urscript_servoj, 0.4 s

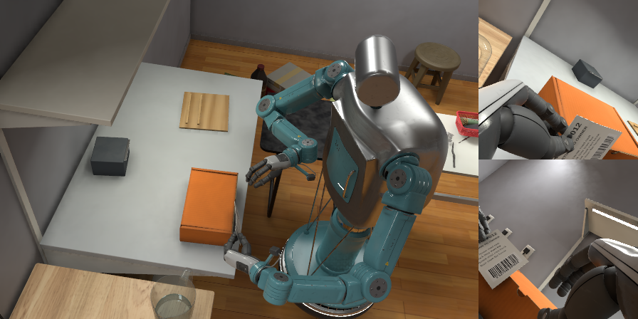R joints 55 24 -88 133 -42 -88 76, 458 5 905, 74 20 -64, 62 16 77, 28, tips 15 25 124, 21 68 125, 4 68 126. L joints 39 36 -13 83 103 -68 23, 560 189 891, -26 -93 -26, -96 22 18, 0, tips 15 -40 124, 22 -52 126, 4 -51 126. Torso joints 213. Base. Camera 862 918 2054, -24 -65 -73, -96 25 10
servoj([0.9579, 0.4260, -1.5438, 2.3244, -0.7265, -1.5319, 1.3199]) # right
rq_move(181) # right
set_thumb([0.015, 0.025, 0.124]) # right
set_index([0.021, 0.068, 0.125]) # right
set_middle([0.004, 0.068, 0.126]) # right
servoj([0.6878, 0.6271, -0.2328, 1.4519, 1.7901, -1.1799, 0.3999]) # left
rq_move(255) # left
set_thumb([0.015, -0.040, 0.124]) # left
set_index([0.022, -0.052, 0.126]) # left
set_middle([0.004, -0.051, 0.126]) # left
set_torso([0.213])
set_base([0.000, 0.000, 0.0000])

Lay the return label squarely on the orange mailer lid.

servoj([1.0931, 0.7980, -1.5278, 2.4716, -0.6408, -1.0829, 1.4959]) # right
rq_move(180) # right
set_thumb([0.015, 0.025, 0.125]) # right
servoj([0.7944, 0.6795, -0.2910, 1.5395, 1.7725, -1.2359, 0.7602]) # left
set_thumb([0.016, -0.050, 0.122]) # left
set_index([0.021, -0.048, 0.124]) # left
set_middle([0.004, -0.048, 0.124]) # left
